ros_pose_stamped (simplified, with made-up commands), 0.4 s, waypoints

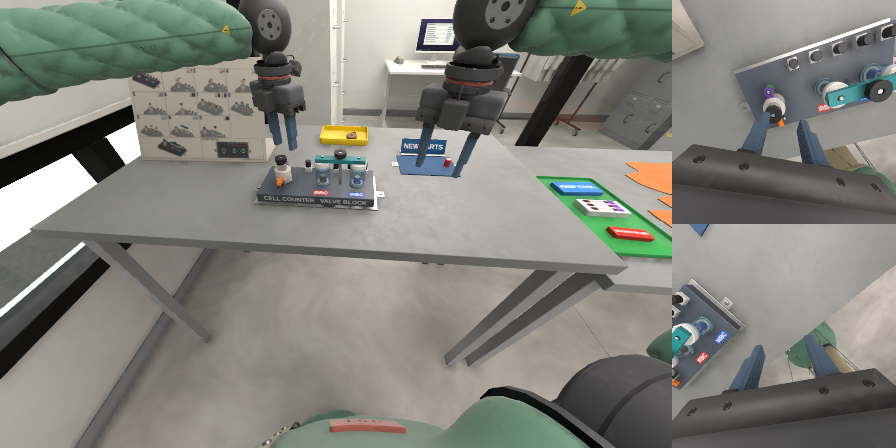R 476 -265 1022, 0 0 -100, -70 -71 0, 56. L 672 15 1001, 0 0 -100, -70 -71 0, 39. Camera 141 -15 1228, 71 -12 -69, -17 -99 0
right_pose: {position: {x: 0.4759, y: -0.2655, z: 1.0222}, orientation: {x: -0.926, y: 0.377, z: 0.001, w: 0.001}}
right_gripper: {position: 0.0560}
left_pose: {position: {x: 0.6723, y: 0.0146, z: 1.0013}, orientation: {x: 0.925, y: -0.380, z: -0.001, w: 0.002}}
left_gripper: {position: 0.0388}

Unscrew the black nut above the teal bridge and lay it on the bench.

right_pose: {position: {x: 0.4765, y: -0.2661, z: 1.0219}, orientation: {x: -0.926, y: 0.377, z: 0.001, w: 0.001}}
left_pose: {position: {x: 0.6457, y: -0.0909, z: 1.0104}, orientation: {x: 0.866, y: -0.501, z: 0.000, w: 0.000}}
